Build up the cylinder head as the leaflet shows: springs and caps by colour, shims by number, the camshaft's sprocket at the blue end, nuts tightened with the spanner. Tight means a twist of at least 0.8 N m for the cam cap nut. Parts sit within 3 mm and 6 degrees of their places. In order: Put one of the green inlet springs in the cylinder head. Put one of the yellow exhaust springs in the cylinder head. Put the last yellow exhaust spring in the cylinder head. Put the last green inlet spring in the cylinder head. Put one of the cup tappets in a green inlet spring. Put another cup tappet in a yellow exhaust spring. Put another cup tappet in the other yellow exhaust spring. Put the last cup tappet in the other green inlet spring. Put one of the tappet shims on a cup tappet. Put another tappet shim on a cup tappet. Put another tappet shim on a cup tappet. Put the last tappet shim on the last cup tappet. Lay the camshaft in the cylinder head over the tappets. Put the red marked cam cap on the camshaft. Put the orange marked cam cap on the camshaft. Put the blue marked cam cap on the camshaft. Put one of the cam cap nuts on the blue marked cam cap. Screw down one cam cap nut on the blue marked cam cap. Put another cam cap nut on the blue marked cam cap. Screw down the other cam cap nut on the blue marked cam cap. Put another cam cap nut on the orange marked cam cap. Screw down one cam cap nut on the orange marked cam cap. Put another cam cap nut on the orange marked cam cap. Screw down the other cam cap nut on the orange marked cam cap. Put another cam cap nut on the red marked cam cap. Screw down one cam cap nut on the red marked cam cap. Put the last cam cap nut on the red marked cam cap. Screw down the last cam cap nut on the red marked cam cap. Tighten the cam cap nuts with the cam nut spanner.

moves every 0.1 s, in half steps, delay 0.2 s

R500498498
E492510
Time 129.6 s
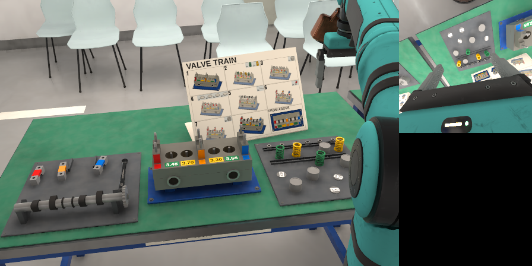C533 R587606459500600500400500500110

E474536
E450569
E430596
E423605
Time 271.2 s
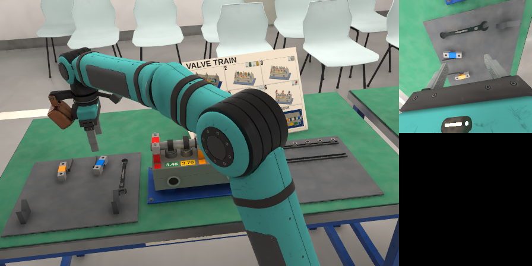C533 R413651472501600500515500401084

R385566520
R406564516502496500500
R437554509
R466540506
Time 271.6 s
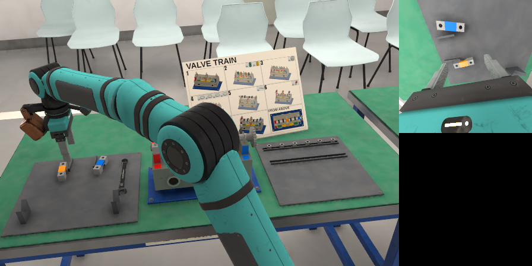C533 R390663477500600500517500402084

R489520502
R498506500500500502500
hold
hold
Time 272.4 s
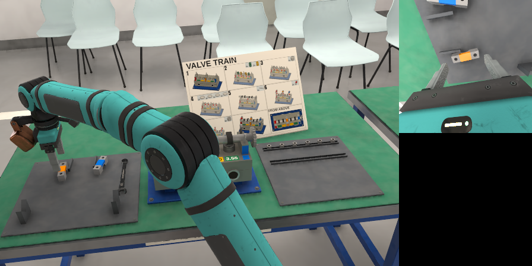C533 R384670478500600500518500402084

R502536498
R502528498
R502520498
hold
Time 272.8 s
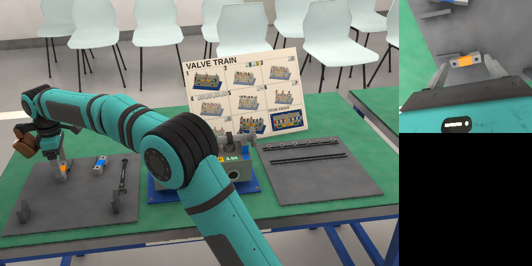C533 R384678478500600500518500402084

hold
hold
R502496498500498500460
R502498498500498500460
R502498498500500500460
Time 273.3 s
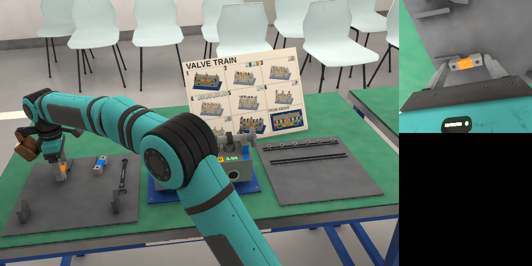C533 R384679478500600500518500402083

R500498498500500500490
R500498498500500500490
R500498498500500500490
hold
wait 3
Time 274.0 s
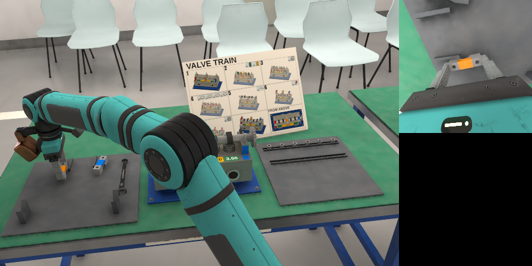C533 R384679478500600500519500402072

R504474499
R511448498
R534414494
R561396491502502500500
R592392489
R615398485500504500500
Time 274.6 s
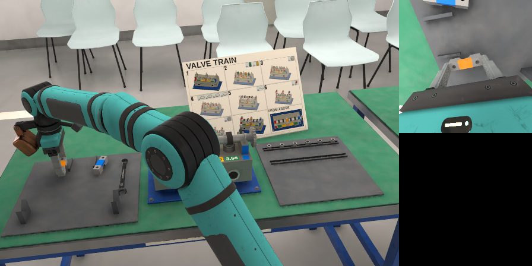C533 R387670478500600500519500402072

R629412483
R637422482500504500500
R643432482
R647438482500504500500
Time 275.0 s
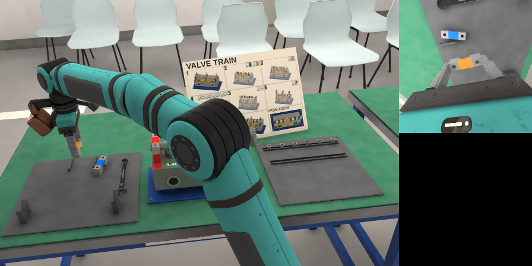C533 R407653476500600500517500401072

R647444482
R649446483500504498500
R650450483
R650454482500504498500
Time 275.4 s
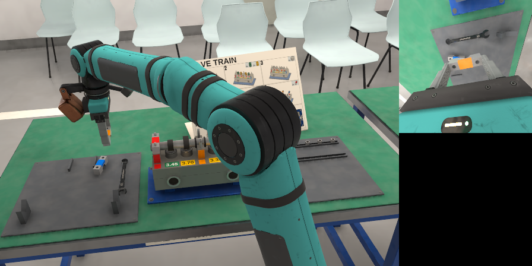C533 R433642473499600500515500401072

R652458482
R652460483500504500500
R654466482
R654476482500504498500
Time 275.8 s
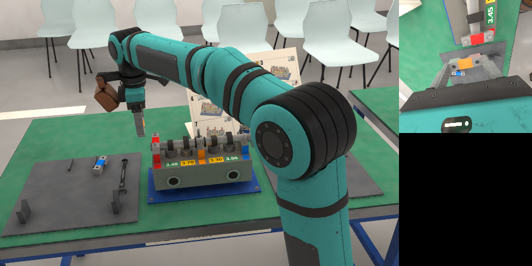C533 R460635470499600500513500401072

R643496483
R623514485
R584528489500502498500
R547530493
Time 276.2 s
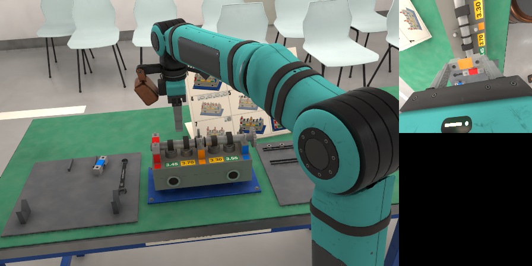C533 R486632467499600500511500401072

R518522498
hold
hold
hold
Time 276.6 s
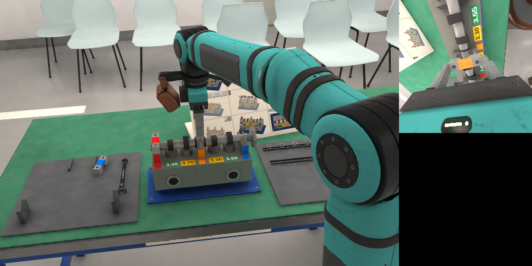C533 R495637466500600500510500401072

R502506498
R502516498
R502522498
R502522498
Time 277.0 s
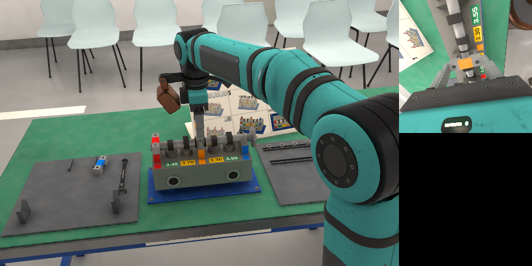C533 R495638466500600500510500401072

R502522498
R502522498
R500520498
R500516498
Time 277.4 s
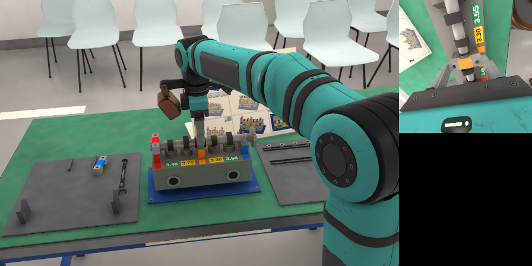C533 R495643466500600500510500401072

R500510498
hold
R502498498
R502498498500500502500
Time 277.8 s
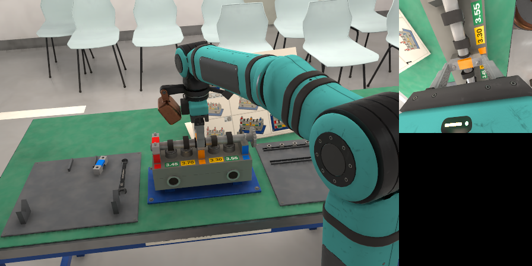C533 R495646466500600500510500401072

hold
hold
R502498498500500500512
hold
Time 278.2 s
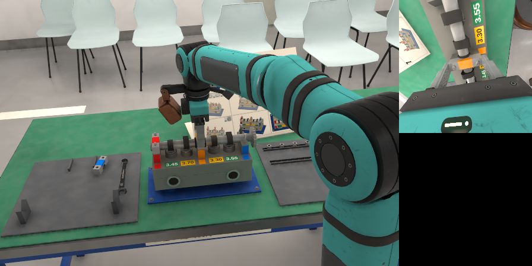C533 R495646466500600500510500401072

hold
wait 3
R500474500
R492450501
R463434506500502500500
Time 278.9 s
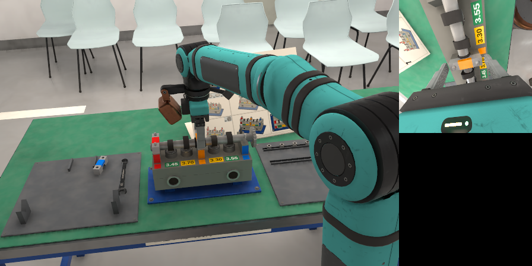C533 R495646466500600500510500401084

R428440515500504500500
R389464525500508500500
R363490529500510500500
R349512532500512500500
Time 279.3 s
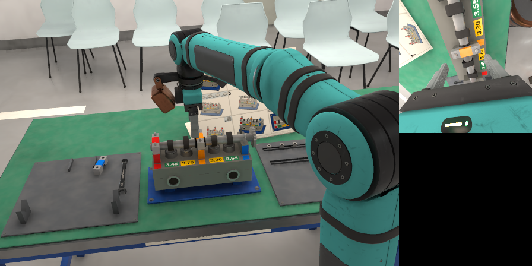C533 R486635468500600500509500400084

R346524532500512500500
R348534533500512502500
R349540532500512502500
R352548531500512502500
